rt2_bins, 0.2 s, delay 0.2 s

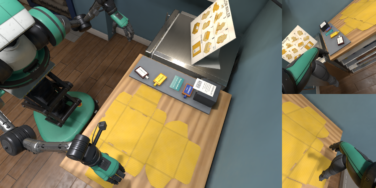R 710 -201 966, -10 0 -100, 100 -1 -10, 96, tips 15 -12 123, 21 106 124, 4 106 125, -13 107 122, -28 104 102. L 382 439 989, 5 -3 -100, -100 1 -5, 96, tips 15 12 123, 21 -106 124, 4 -106 125, -13 -107 122, -28 -104 102. Base. Camera 815 -237 1724, -17 45 -87, 88 46 6

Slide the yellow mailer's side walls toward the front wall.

0 129 128 121 128 128 128 0 128 128 128 128 128 128 128 128 128 128 128 128 128 128 128 157 110 117 120 114 127 0 128 128 128 128 128 128 128 128 128 128 128 128 128 128 128 128 128 128
